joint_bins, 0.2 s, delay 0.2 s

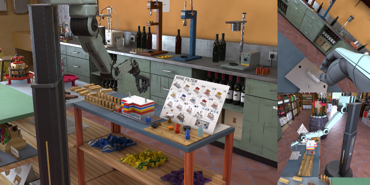R joints -70 38 55 -18 -57 24, 379 696 92, 7 2 -100, 65 76 6, 12, tips 19 41 149, 30 72 150, 9 71 150, -13 49 80. Torso joints 699. Base. Camera 353 -1784 763, 0 96 -27, 100 0 -1

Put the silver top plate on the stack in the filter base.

128 129 121 127 134 130 26 128 128 128 128 128 128 128 128 128 128 128 128 128 128 128 128
